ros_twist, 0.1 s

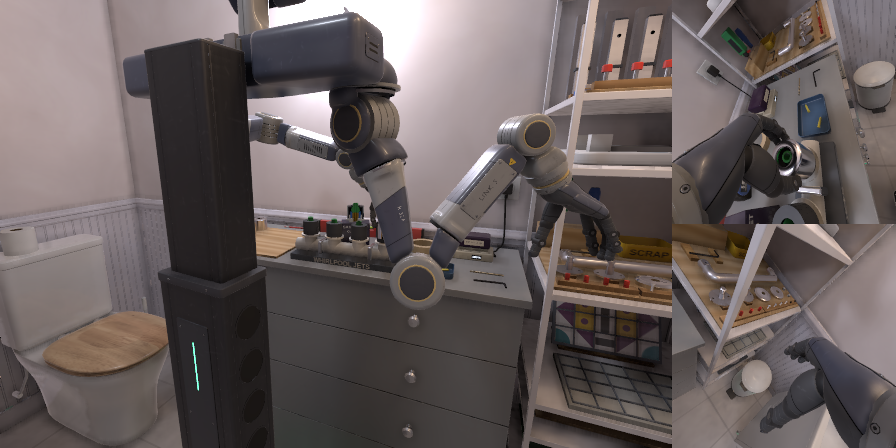R 209 -566 188, 0 1 -100, 50 -87 -1, 96, tips 15 -12 123, 21 106 124, 4 106 125, -13 107 122, -28 104 102. L 447 -126 140, 0 0 -100, -53 85 0, 52, tips 16 -10 124, 24 -77 126, 6 -77 126, -10 -43 55, -22 -42 51. Base. Camera -524 -485 388, 85 47 -24, 48 -88 -1

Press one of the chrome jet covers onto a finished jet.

right_twist: {linear: {x: 0.000, y: 0.000, z: 0.000}, angular: {x: 0.00, y: 0.00, z: 0.00}}
right_gripper: {position: 0.096}
right_thumb: {thumb_x: 0.000, thumb_y: 0.000, thumb_z: 0.000}
right_index: {index_x: 0.000, index_y: 0.000, index_z: 0.000}
right_middle: {middle_x: 0.000, middle_y: 0.000, middle_z: 0.000}
right_ring: {ring_x: 0.000, ring_y: 0.000, ring_z: 0.000}
right_little: {little_x: 0.000, little_y: 0.000, little_z: 0.000}
left_twist: {linear: {x: 0.000, y: 0.000, z: -0.043}, angular: {x: 0.00, y: 0.00, z: 0.00}}
left_gripper: {position: 0.037}
left_thumb: {thumb_x: 0.000, thumb_y: 0.000, thumb_z: 0.000}
left_index: {index_x: 0.000, index_y: 0.000, index_z: 0.000}
left_middle: {middle_x: 0.000, middle_y: 0.000, middle_z: 0.000}
left_ring: {ring_x: 0.000, ring_y: 0.000, ring_z: 0.000}
left_little: {little_x: 0.000, little_y: 0.000, little_z: 0.000}
cmd_vel: {linear: {x: 0.000, y: 0.000}, angular: {z: 0.00}}
